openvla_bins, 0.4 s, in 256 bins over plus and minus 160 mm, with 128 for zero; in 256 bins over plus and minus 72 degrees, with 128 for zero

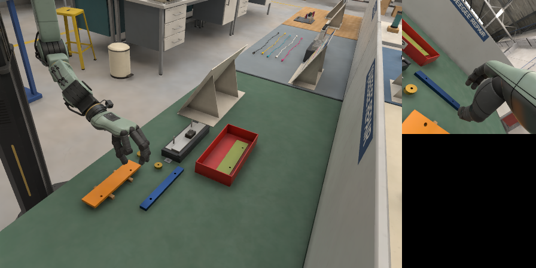R -208 76 886, 25 94 23, 85 -9 -52, 61, tips 19 16 148, 31 96 150, 8 97 150, -13 48 79. Base. Camera 712, 10 -81 -57

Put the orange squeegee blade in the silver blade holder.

74 161 107 147 120 144 135 128 128 128 128 128 128 128 128 128 128 128 128 128 128 128
